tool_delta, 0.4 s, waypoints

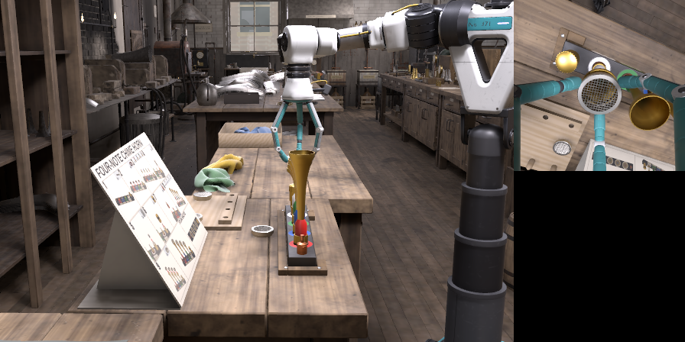R 103 282 1433, 0 100 0, -16 0 -99, 52, tips 0 -32 199, 28 17 199, -27 16 199. Base. Camera 471, 0 22 98, 100 1 0

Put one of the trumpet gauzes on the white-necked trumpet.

R499500516500500500485t500513497i482489495m517490495 B500500500
